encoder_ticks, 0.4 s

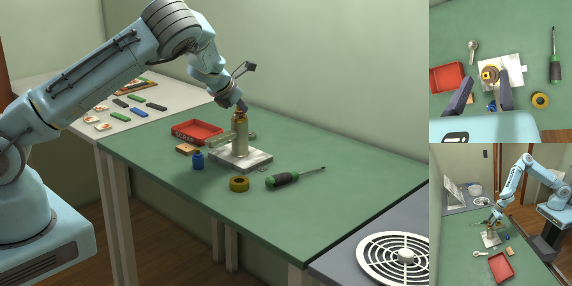R joints 31 57 54 96 -114 42 -111, 730 17 175, 64 -1 -76, -1 -100 0, 50. Torso joints 587. Base. Camera -192 -950 680, 59 70 -42, 75 -66 -4
2398,2697,2664,3141,746,2529,783,50,587,0,0,2048

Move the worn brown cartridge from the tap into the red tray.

2387,2726,2659,3124,716,2532,795,50,587,0,0,2048
